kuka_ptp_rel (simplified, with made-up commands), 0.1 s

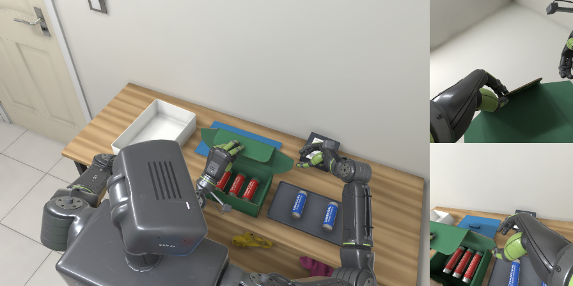R joints 45 42 -26 85 76 -63 33, 600 -215 215, 0 70 -72, 100 -2 -2, 38, tips 16 20 124, 24 73 126, 7 73 125, -10 40 66, -21 39 60. L joints 57 23 -98 96 -69 -78 119, 554 -9 219, 95 -26 -15, -15 0 -99, 1, tips 17 -38 125, 25 -53 126, 7 -55 126, -10 -43 56, -22 -42 51. Torso joints 447. Base. Camera -195 -221 1114, 62 24 -75, 39 -92 2

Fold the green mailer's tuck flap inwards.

R: GRIP(38.0)
L: PTP_REL {A1 -0.17, A2 0.14, A3 0.20, A4 0.57, A5 1.03, A6 0.31, A7 -0.62}
L: GRIP(9.9)
L: SET_thumb({thumb_x -0.6, thumb_y 5.0, thumb_z 0.1})
L: SET_index({index_x 0.2, index_y -5.4, index_z -0.1})
L: SET_middle({middle_x 0.4, middle_y -5.0, middle_z -0.1})
